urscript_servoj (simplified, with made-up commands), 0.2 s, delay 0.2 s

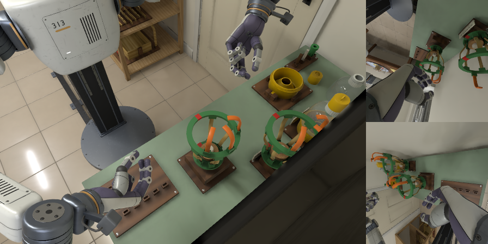R joints 92 32 -83 59 139 -86 62, 597 -75 292, -63 77 -12, 46 24 -85, 17, tips 15 31 124, 24 63 125, 6 63 125, -10 40 66, -21 40 59. L joints 78 74 -58 102 -57 63 7, 577 275 344, 79 -60 -6, 39 43 81, 17, tips 15 -31 125, 24 -63 125, 6 -62 125, -10 -40 66, -21 -39 60. Torso joints 638. Base. Camera 836 -132 812, -43 32 -85, 60 80 0
right: servoj([1.6000, 0.5505, -1.4566, 1.0266, 2.4179, -1.4986, 1.0889])
right: rq_move(209)
right: set_thumb([0.015, 0.031, 0.124])
right: set_index([0.024, 0.063, 0.125])
right: set_middle([0.006, 0.063, 0.125])
right: set_ring([-0.010, 0.040, 0.066])
right: set_little([-0.021, 0.040, 0.059])
left: servoj([1.3587, 1.2838, -1.0041, 1.7752, -0.9926, 1.1011, 0.1247])
left: rq_move(211)
left: set_thumb([0.015, -0.031, 0.125])
left: set_index([0.024, -0.063, 0.125])
left: set_middle([0.006, -0.062, 0.125])
left: set_ring([-0.010, -0.040, 0.066])
left: set_little([-0.021, -0.039, 0.060])
set_torso([0.638])
set_base([0.000, 0.000, 0.0000])

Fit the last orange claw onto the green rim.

halt
